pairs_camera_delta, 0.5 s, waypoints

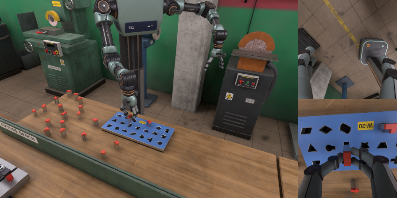R -105 99 1053, -1 85 53, 90 24 -37, 9, tips 0 -14 145, 12 12 147, -12 13 147. L 472 -228 1386, -1 85 53, -91 21 -35, 126, tips 0 75 145, 12 -74 147, -12 -74 147. Base. Camera 730, 0 -85 -53

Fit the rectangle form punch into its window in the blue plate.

R: position x=-1 y=+7 z=+5 rotation rx=-0.4 ry=+0.3 rz=+0.0 grip=-9 thumb thumb_x=+0 thumb_y=+10 thumb_z=-4 index index_x=+0 index_y=-8 index_z=-3 middle middle_x=+0 middle_y=-8 middle_z=-3 | L: position x=-1 y=-1 z=+0 | base forward=+0 left=+0 turn_left=+0.0
